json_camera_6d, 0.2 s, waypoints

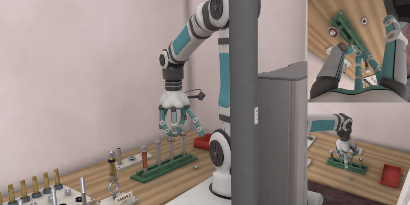R 75 101 1359, 5 98 21, -67 19 -72, 14, tips 0 -16 146, 89 -29 146, 8 11 146, -9 12 147, -89 -29 145. Camera 1337, -5 -98 -20
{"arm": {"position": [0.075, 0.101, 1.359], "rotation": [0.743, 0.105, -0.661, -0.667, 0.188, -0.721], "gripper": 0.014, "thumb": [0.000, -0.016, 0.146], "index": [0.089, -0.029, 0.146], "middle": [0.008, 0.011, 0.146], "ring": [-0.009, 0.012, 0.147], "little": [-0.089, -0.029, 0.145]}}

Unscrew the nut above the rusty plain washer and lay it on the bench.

{"arm": {"position": [0.087, 0.106, 1.335], "rotation": [-0.037, 0.209, -0.977, -0.998, 0.039, 0.046], "gripper": 0.001, "thumb": [-0.001, -0.003, 0.139], "index": [0.089, -0.029, 0.145], "middle": [0.003, 0.003, 0.141], "ring": [-0.002, 0.000, 0.139], "little": [-0.089, -0.029, 0.145]}}
